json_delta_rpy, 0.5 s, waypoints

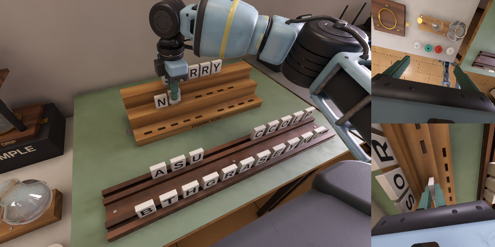R 607 -175 973, 0 1 -100, -100 1 0, 11. L 402 381 1117, 0 0 -100, 0 -100 0, 110. Base. Head -24 46. Camera 195 -33 1290, 63 -28 -72, -41 -91 0

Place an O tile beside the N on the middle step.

{"right": {"position": {"x": 0.2, "y": -0.2, "z": -9.0}, "grip": 0.00}}
